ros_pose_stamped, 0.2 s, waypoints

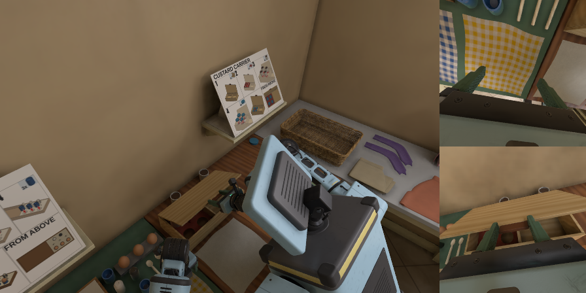R 538 15 195, 86 0 -51, 0 -100 1, 60. L 402 343 149, 0 0 -100, 0 -100 0, 110. Base. Camera 15 581 1141, 51 -57 -65, -75 -67 0
right_pose: {position: {x: 0.5381, y: 0.0151, z: 0.1951}, orientation: {x: 0.870, y: 0.002, z: 0.493, w: 0.004}}
right_gripper: {position: 0.0600}
left_pose: {position: {x: 0.4018, y: 0.3426, z: 0.1487}, orientation: {x: 1.000, y: 0.000, z: 0.000, w: 0.000}}
left_gripper: {position: 0.1100}
base: {forward: 0.0000, left: 0.0000, turn_left: 0.000}

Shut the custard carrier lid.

right_pose: {position: {x: 0.5288, y: 0.0149, z: 0.1809}, orientation: {x: 0.867, y: 0.002, z: 0.498, w: 0.004}}
right_gripper: {position: 0.0572}
left_pose: {position: {x: 0.4015, y: 0.3425, z: 0.1489}, orientation: {x: 1.000, y: 0.000, z: 0.000, w: 0.000}}
base: {forward: 0.0000, left: -0.0003, turn_left: 0.000}
